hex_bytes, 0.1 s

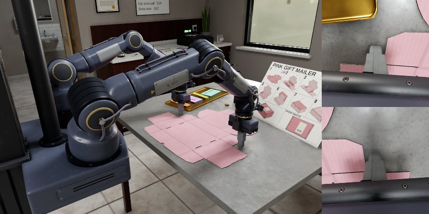R 313 533 888, 0 100 0, 55 0 -84, 0. L 89 533 1235, 0 100 1, 55 1 -84, 0. Base. Camera 545, -1 37 93, 100 4 0

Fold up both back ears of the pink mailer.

800800800800800800FF5800800800800800800FFF800800800
